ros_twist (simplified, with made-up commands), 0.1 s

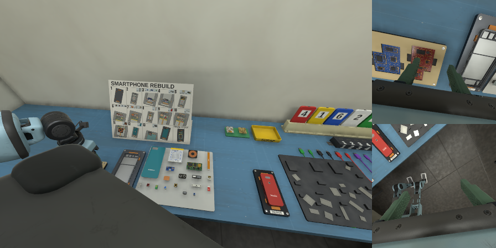R 335 -383 1142, 0 0 -100, 0 -100 0, 110. L 230 525 887, 0 0 -100, 34 -94 0, 60. Base. Head 29 43. Camera 154 41 1380, 64 35 -68, 48 -88 0

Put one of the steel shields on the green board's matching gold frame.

right_twist: {linear: {x: 0.000, y: 0.000, z: 0.000}, angular: {x: 0.00, y: 0.00, z: 0.00}}
right_gripper: {position: 0.110}
left_twist: {linear: {x: 0.000, y: 0.000, z: 0.000}, angular: {x: 0.00, y: 0.00, z: 0.00}}
left_gripper: {position: 0.060}
cmd_vel: {linear: {x: 0.018, y: -0.094}, angular: {z: -0.24}}
head: {pan: 0.00, tilt: 0.00}
